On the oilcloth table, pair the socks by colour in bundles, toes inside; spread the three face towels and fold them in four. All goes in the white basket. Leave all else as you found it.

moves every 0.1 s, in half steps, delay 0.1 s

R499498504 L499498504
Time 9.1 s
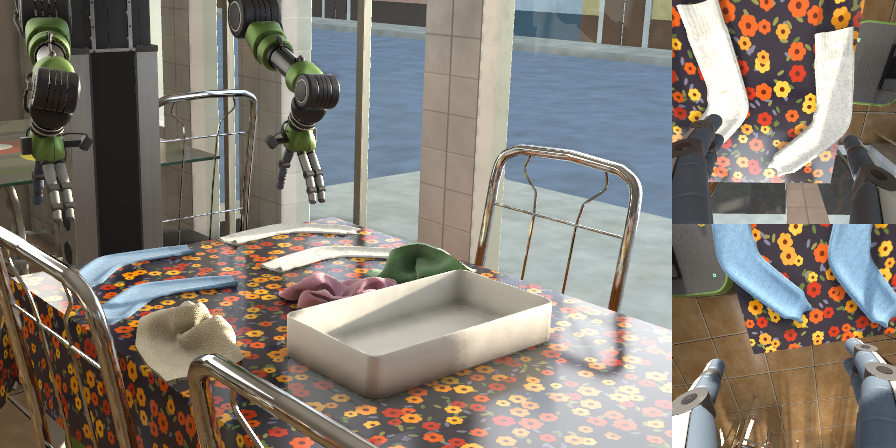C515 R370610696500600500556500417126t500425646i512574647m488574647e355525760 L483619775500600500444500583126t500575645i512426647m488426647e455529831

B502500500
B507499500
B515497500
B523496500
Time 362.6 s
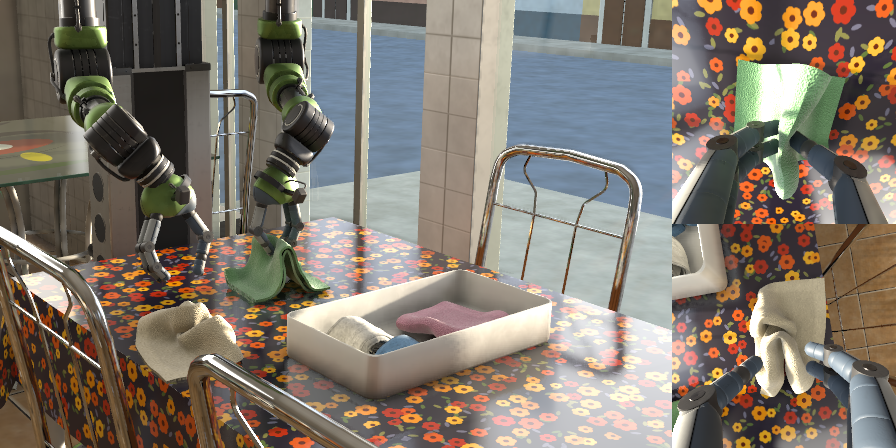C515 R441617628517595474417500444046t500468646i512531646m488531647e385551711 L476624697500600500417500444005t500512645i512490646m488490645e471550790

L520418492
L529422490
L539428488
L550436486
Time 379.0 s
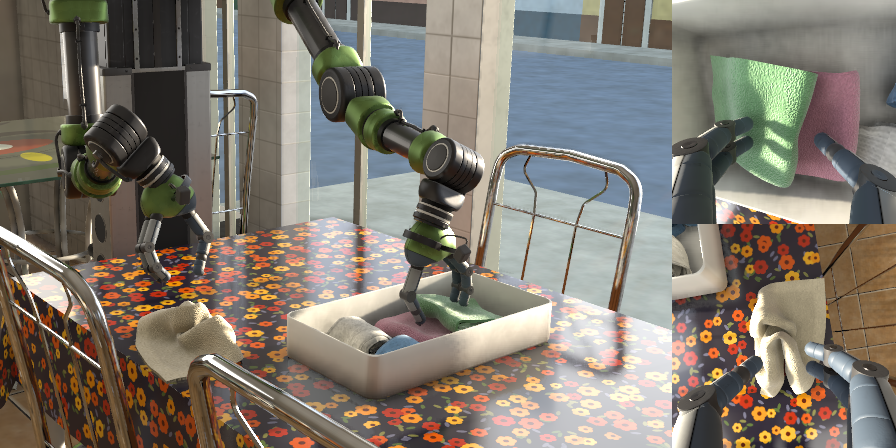C515 R441617627517595474417500444046t500468646i512531646m488531647e386595707 L547633634520597514420524446066t500542646i512459647m488459647e510557711

hold
hold
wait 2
L496488501498500500500
L494476499496500501500
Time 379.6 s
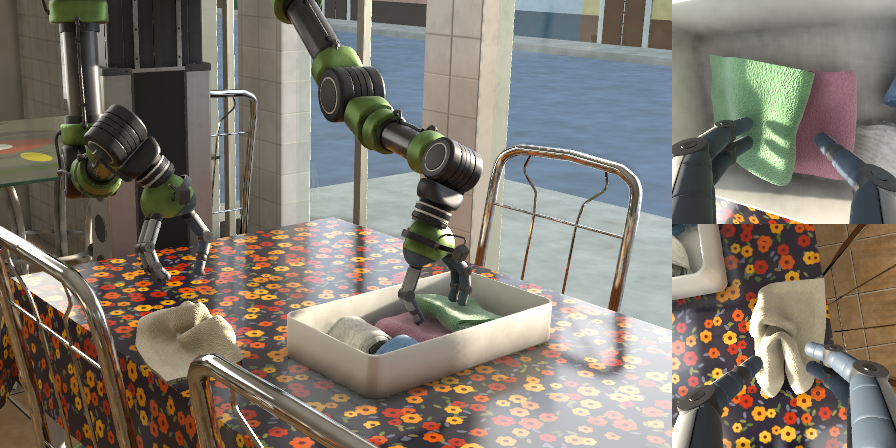C515 R441617627517595474417500444046t500468646i512531646m488531647e386595707 L546633634520597514420524446066t500542646i512459647m488459647e510557711

L490460498492500507500
L492448500490500510500
L495440503489500512500
L501436506489498512500
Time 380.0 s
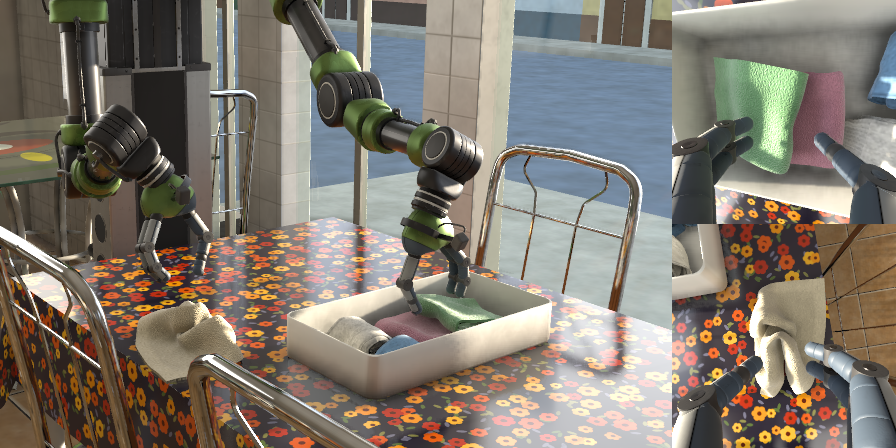C515 R441617627517595474417500444046t500468646i512531646m488531647e386595707 L545628633517598510419519445066t500542646i512459647m488459647e509560713

L506438509491498514500
L512438511491500514500
L516444513493500515500
L518450514493500515500
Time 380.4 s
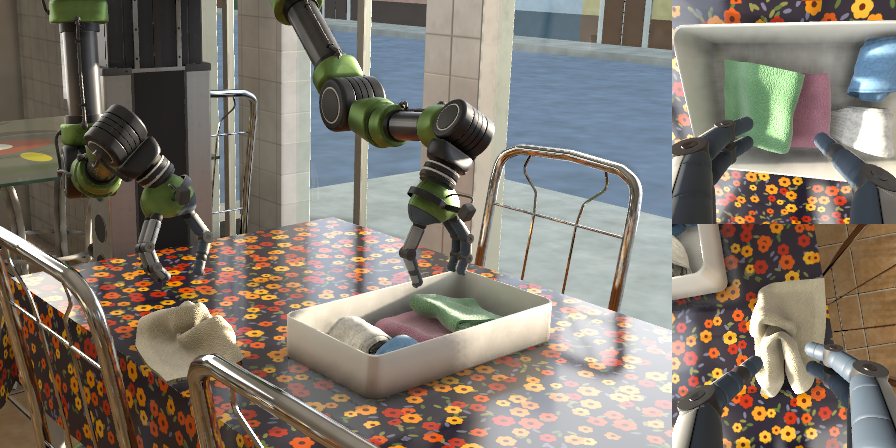C515 R441617627517595474417500444046t500468646i512531646m488531647e386595707 L546617634509600504418509443066t500542646i512459647m488459647e511562716

L516460513496500511500
L512470511496500509500
L507482508
hold
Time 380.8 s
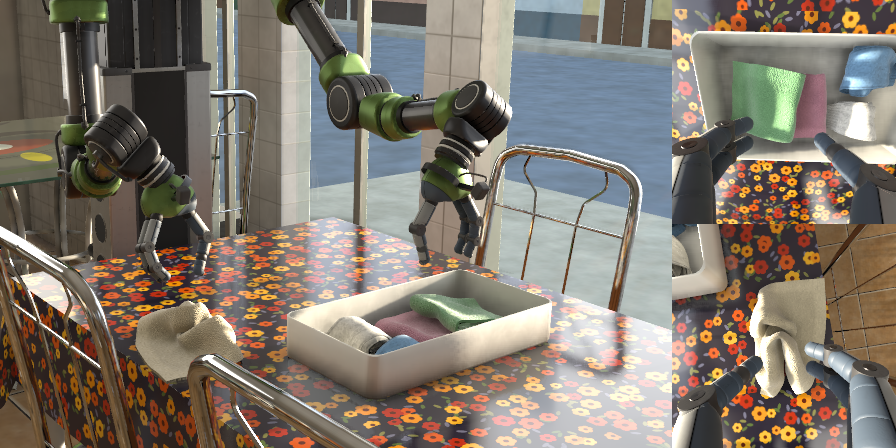C515 R441617627517595474417500444046t500468646i512531646m488531647e386595707 L548610636502600500418501443066t500542646i512459647m488459647e514561718

hold
hold
L500498502
R500490502e501494496 L500488502e503488496
R500472502e501476496 L500472502e503472496
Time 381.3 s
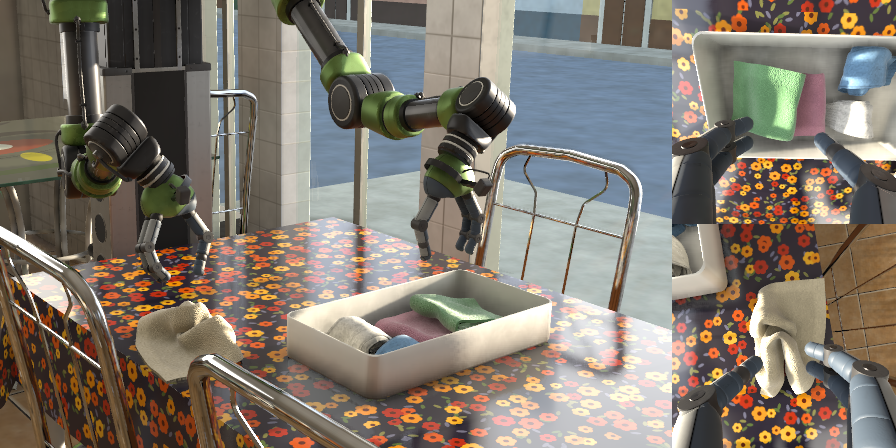C515 R441617627517595474417500444046t500468646i512531646m488531647e386595707 L549609636500600500418500443066t500542646i512459647m488459647e515561718

R500452502e501460496 L500452502e503456496
R500440502e503450495 L497440504e503446496
R499438504e503448495 L497438504e503444496
R500444502e501448496 L497444504e503444496
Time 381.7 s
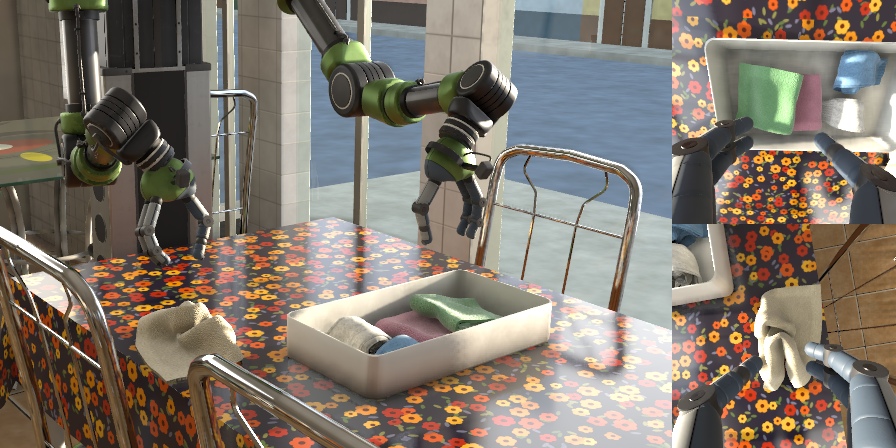C515 R441609627517595474417500444046t500468646i512531646m488531647e387589707 L549601636500600500418500443066t500542646i512459647m488459647e515555718

R500460502e500450500 L500460502e501446496
L500478502
hold
hold
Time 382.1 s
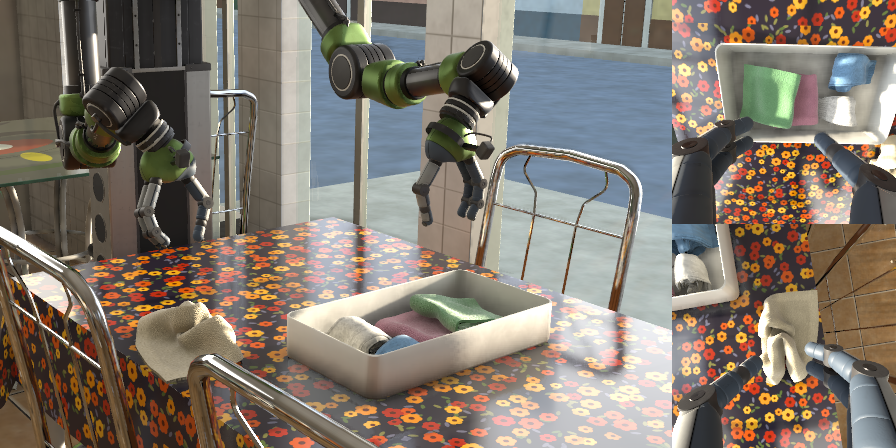C515 R441603628517595474418500443046t500468646i512531646m488531647e387581707 L549594636500600500418500443066t500542646i512459647m488459647e515547718

hold
hold
R499500496498494502500 L499498516t500494500i500506500m500506500
R498504491495488503500 L497500534498502498500t500499500i500501500m500501500
R497510483492478507500 L496504556495502497500t500492499i500506499m500506499
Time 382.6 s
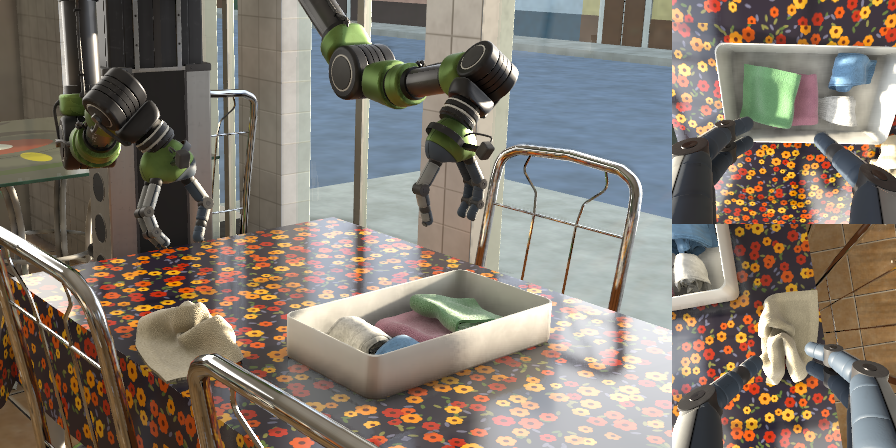C515 R441603627517595474418500443046t500468646i512531646m488531647e387581707 L549594636500600500418500443064t500541646i512460647m488460647e515547718

R497516477492472511500 L495508573495502497500t500497500i500503500m500503500
R498520471490468510500 L495510583495502497500t500495500i500505500m500505500
R498522471490466510500 L496512585495504497500t500496500i500505500m500505500
R496522471487464505500 L496512585495504497500t500493499i500505499m500505499
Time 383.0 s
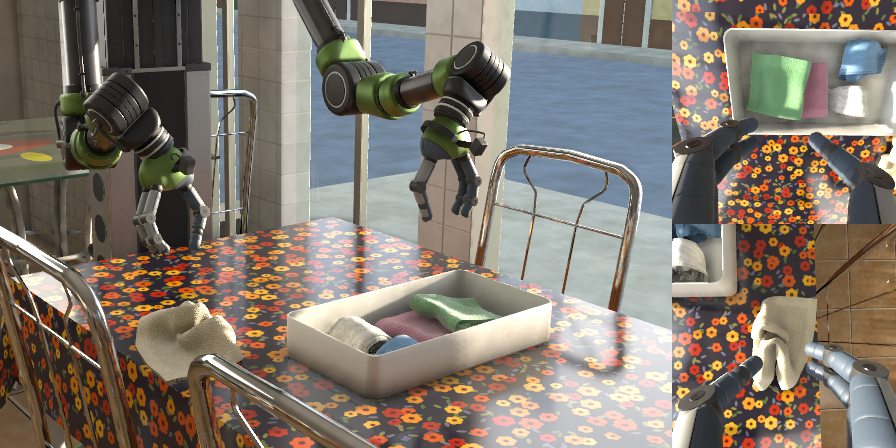C515 R441606623517595472428493431046t500468646i512531646m488531647e388580703 L548596647502600497417500444054t500535645i512465647m488465647e511557727

R496524471481464502500 L496514585495504497500t500483496i500513498m500512498
R496526471480464500500 L497514583495504497500t500496500i500503500m500503500
R498528471480464500500 L497516583495506495500t500504501i500499501m500498501
R498528471482464500500 L497516581495506495500t500509502i500495501
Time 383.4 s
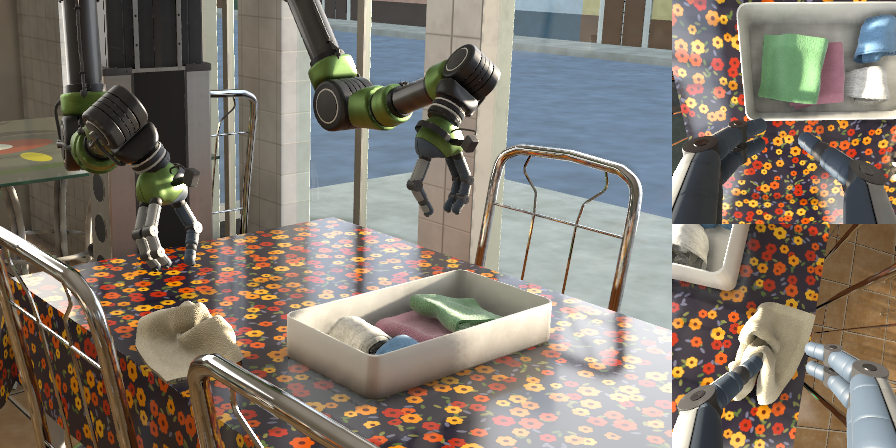C515 R441610618521592467444484418046t500468646i512531646m488531647e389580699 L548598662504600493416500446032t500523643i512474646m488474645e507567739

R500530471483466503500 L498518579497506495500
R500532471482466506500 L500520576495506495500m500499500
R500532471483468511500 L500522576491508492500
R500532471485468513500 L499522573489508492500
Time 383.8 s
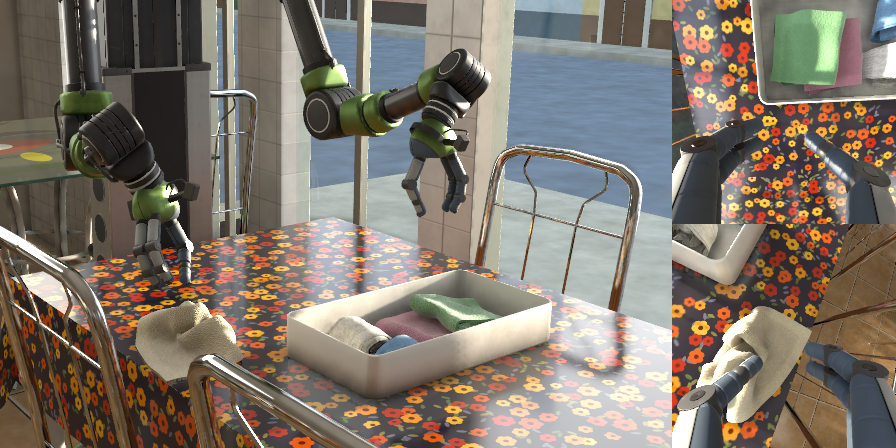C515 R441616612528589463463474411046t500468646i512531646m488531647e390579697 L548601676507599489414501449045t500532645i512469647m488469647e502573750

R502532472488470516500 L499522573490508490500
R502532472492470519500 L499522573490508488500
R504532472494472521500 L497524575489510485500
R501532474495470523500 L494526576487510485500
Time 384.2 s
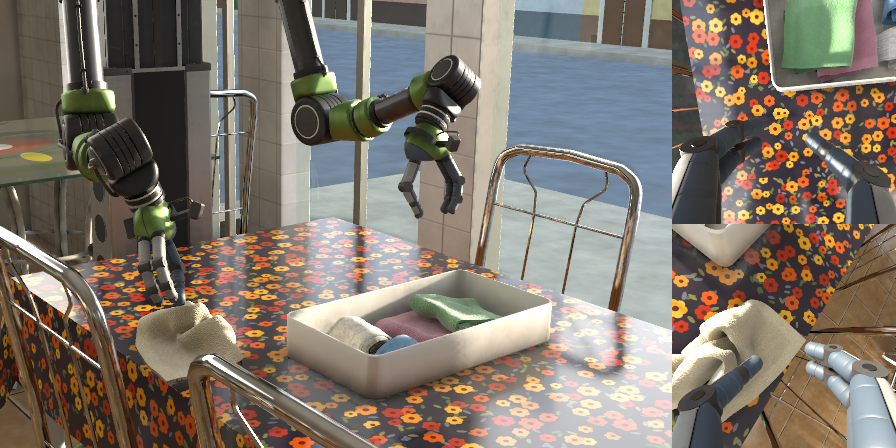C515 R441622607527588461483465408046t500468646i512531646m488531647e392578692 L548605688513598482411503454046t500532645i512469647m488469647e495577760

R503532476495470522500 L491528580489510485500
R503528476498468520500 L489530583491512484500
R503528478498468518500 L488530585492512482500
R503528478498468518500 L486532585494514480500
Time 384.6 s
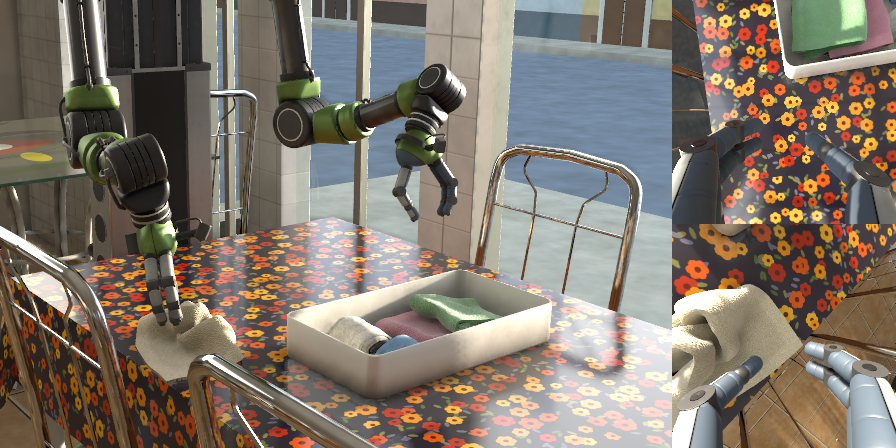C515 R441628602522590464505462408046t500468646i512531646m488531647e396575686 L547610701520595474409508459046t500532645i512469647m488469647e484581771

R502528480498470518500 L484532585496514481500
R501524484501472516500 L484532578498514481500
R501520486503474515500 L483530572501514486500
R502516488503480513500 L486524558502512488500
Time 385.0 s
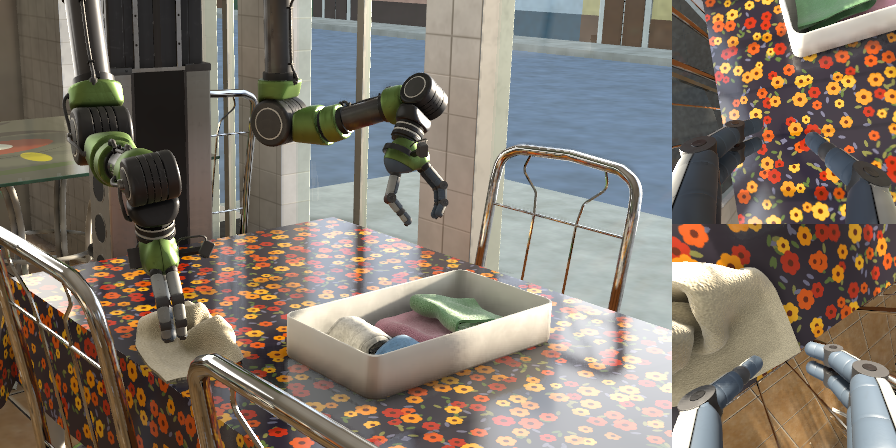C515 R442633598519593468529464411046t500468646i512531646m488531647e401572678 L545617717529590468407519467046t500532645i512469647m488469647e469581781

R502512492504484511500 L489518543504508493500
L493510525503504496500
R500502500
hold
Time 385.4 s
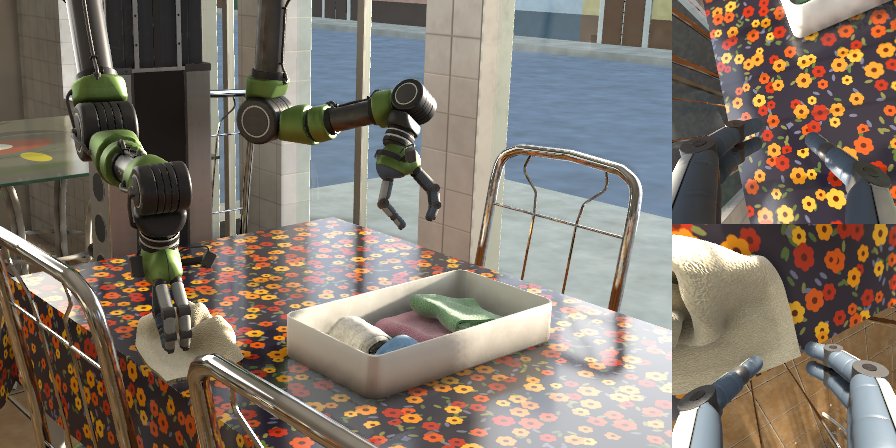C515 R442636597516594471539467414046t500468646i512531646m488531647e403570675 L543620724531589468407523472046t500532645i512469647m488469647e465581782

hold
L500500502
hold
R498500502502500502500
R500500502504498503500
R500502502505496503500
